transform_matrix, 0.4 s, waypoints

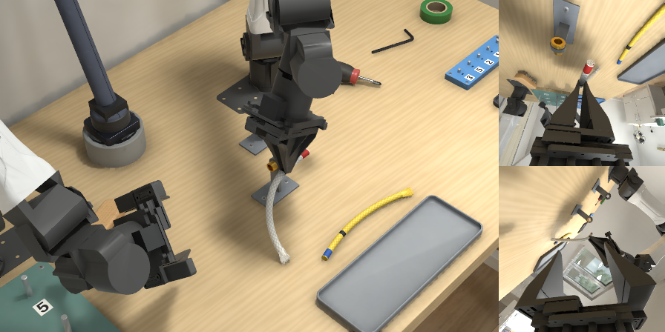R 275 -101 99, 0 95 -30, -71 22 67, 75. L 312 88 108, 6 -47 -88, 100 9 2, 8. Camera 906 -529 954, -52 48 -70, 70 71 -4
right matrix: -0.703 -0.711 0.005 0.275 -0.214 0.217 0.952 -0.101 -0.678 0.669 -0.305 0.099; gripper: 0.075
left matrix: -0.068 0.996 0.056 0.312 0.879 0.086 -0.469 0.088 -0.472 0.017 -0.881 0.108; gripper: 0.008

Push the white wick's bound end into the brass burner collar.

left matrix: 0.031 0.999 0.009 0.275 0.887 -0.023 -0.460 0.026 -0.460 0.022 -0.888 0.086; gripper: 0.000
